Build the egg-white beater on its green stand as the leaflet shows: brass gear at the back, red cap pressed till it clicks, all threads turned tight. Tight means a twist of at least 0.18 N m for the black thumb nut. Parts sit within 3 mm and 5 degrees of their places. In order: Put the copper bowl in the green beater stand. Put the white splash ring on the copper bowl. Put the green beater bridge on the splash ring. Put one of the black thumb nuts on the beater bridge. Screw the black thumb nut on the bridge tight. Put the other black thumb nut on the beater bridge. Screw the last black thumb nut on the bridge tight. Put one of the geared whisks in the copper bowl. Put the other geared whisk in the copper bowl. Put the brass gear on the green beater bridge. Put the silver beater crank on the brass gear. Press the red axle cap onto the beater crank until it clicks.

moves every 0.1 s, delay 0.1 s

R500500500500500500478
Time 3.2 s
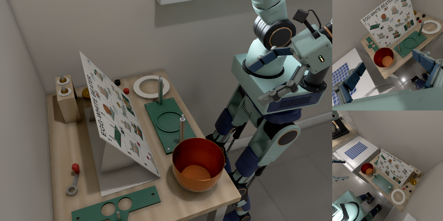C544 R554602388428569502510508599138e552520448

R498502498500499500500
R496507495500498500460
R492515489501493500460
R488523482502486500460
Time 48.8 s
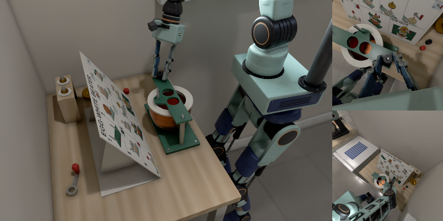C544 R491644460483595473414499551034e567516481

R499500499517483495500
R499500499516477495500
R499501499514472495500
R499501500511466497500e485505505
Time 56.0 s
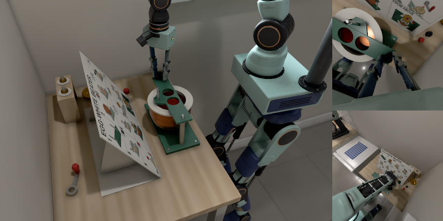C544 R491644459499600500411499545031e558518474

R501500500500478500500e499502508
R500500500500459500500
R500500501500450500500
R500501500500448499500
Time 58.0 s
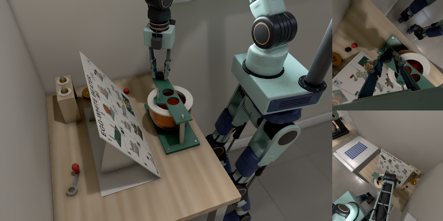C544 R491644459499600500600501495031e551540516

R500500500500470500500
R500500500500489500500
hold
R500500499500501500468
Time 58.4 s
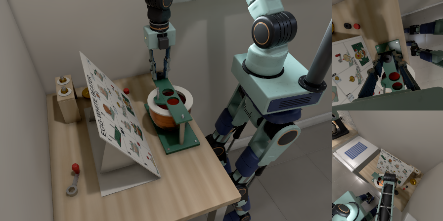C544 R491644459499600500595501532031e550544519

hold
hold
hold
R500500500500503500500
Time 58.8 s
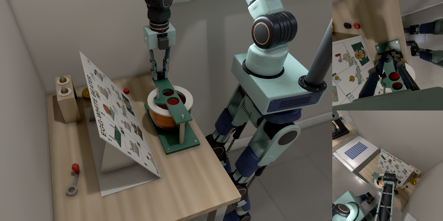C544 R491644459499600500595501531026e550543518

R500500500500521500500e502493493
R500500500500541500500
R501500500500551500500
R501500500500552500500e506479478
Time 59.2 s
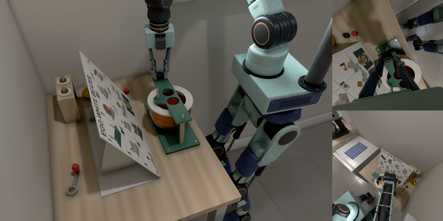C544 R491644459499600500600501491025e552537512

R501500500500553499500
R501500500500553500500
R502500500500552500500
R502500500500553500500e506484475
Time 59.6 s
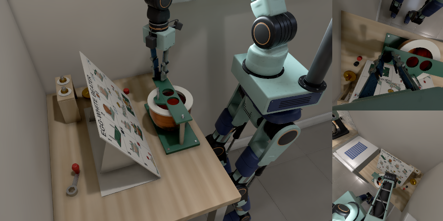C544 R491644459499600500564500423025e554528501

R502500500500552499500
R502500500500552499500
R502500499500553500500
R502500499500552500500e504490478
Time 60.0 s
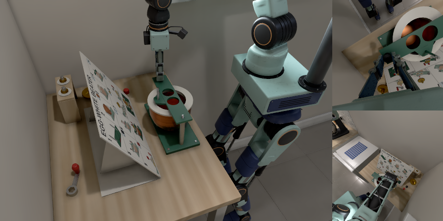C544 R491644459499600500490499401025e556522490

R502500499500551499500
R502500499500552499500
R502500498500552500500e503494482
R502500498500552500500
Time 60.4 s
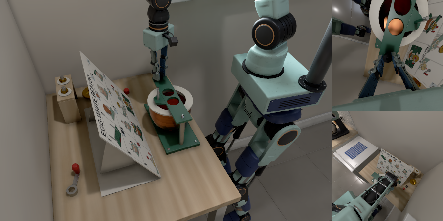C544 R491644460499600500423499436025e557520482

R502500498500553500500
R502499498500552500500
R501499498500552500500e501498490
R501499498499548500500
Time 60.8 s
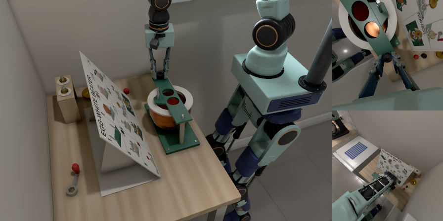C544 R491644460499600500400499509025e558518476

R501499498499531500500
hold
hold
hold
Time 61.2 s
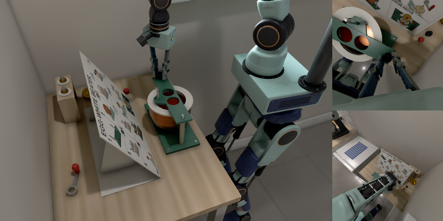C544 R491644460499600500411499545025e558518475

R500499498500499500510
R500499498500499500506
hold
hold
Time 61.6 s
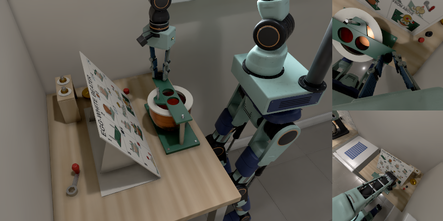C544 R491644459499600500411499545031e558518475

R500501500500488500500
R501501500500467500500
R501500500500453499500
R500500500500449499500e498504514
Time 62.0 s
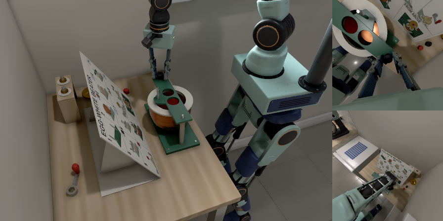C544 R492644459500600500400500505031e558518476

R499500500500447500500
R500500501500448500500e499504516
R501500500500448500500
R500501500500448500500e497506519
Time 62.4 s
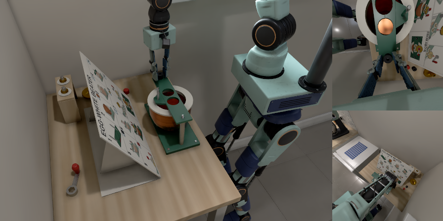C544 R491644459499600500426499433031e557520483

R500501500500448500500
R500500500500448500500
R500500500500448500500e496510524
R500500500500447499500
